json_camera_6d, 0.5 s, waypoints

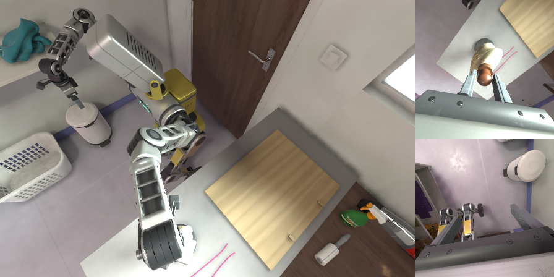R -669 -202 1019, -8 45 89, -66 -69 30, 110. L -93 275 528, -8 45 89, 94 32 -8, 35. Base. Camera 1827, 8 -45 -89
{"right": {"position": [-0.669, -0.202, 1.019], "rotation": [-0.751, 0.559, -0.350, -0.655, -0.694, 0.297], "gripper": 0.110}, "left": {"position": [-0.093, 0.275, 0.528], "rotation": [0.319, -0.832, 0.453, 0.945, 0.317, -0.082], "gripper": 0.035}, "base": [0.000, 0.000, 0.000]}

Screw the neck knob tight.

{"right": {"position": [-0.669, -0.202, 1.018], "rotation": [-0.751, 0.559, -0.351, -0.655, -0.694, 0.297], "gripper": 0.110}, "left": {"position": [-0.093, 0.275, 0.528], "rotation": [0.412, -0.796, 0.443, 0.908, 0.399, -0.128], "gripper": 0.000}, "base": [0.000, 0.000, 0.000]}
